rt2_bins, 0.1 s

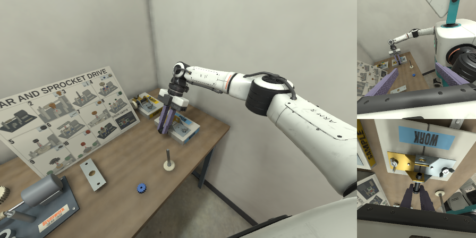R 550 -74 922, -26 44 -86, -86 -50 1, 22. L 223 280 1244, 22 -86 -45, -97 -24 -2, 128. Base. Head -17 43. Camera 149 -25 1361, 69 -22 -69, -30 -95 0

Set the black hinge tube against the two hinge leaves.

0 129 126 128 128 128 128 255 128 128 128 128 128 128 0 128 128 128 128 128
